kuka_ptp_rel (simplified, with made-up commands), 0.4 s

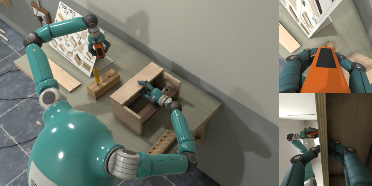R joints 69 40 -47 92 -40 36 -78, 509 100 155, -1 100 1, 0 1 -100, 11, tips 0 -17 146, 12 11 147, -12 12 146. L joints 136 96 -102 100 -74 86 -9, 499 387 224, 15 1 -99, 77 -63 11, 35, tips 0 26 145, 12 -26 146, -12 -26 146. Torso joints 417. Base. Camera -421 -826 1605, 46 46 -76, 68 -73 -3

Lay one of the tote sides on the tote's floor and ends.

R: PTP_REL {A1 0.08, A2 0.28, A3 0.08, A4 0.23, A5 0.07, A6 0.01, A7 0.22}
R: GRIP(0.0)
R: SET_thumb({thumb_x 0.0, thumb_y 22.3, thumb_z -17.3})
R: SET_index({index_x 0.0, index_y -19.6, index_z -11.9})
R: SET_middle({middle_x 0.0, middle_y -18.6, middle_z -12.0})
L: GRIP(19.9)
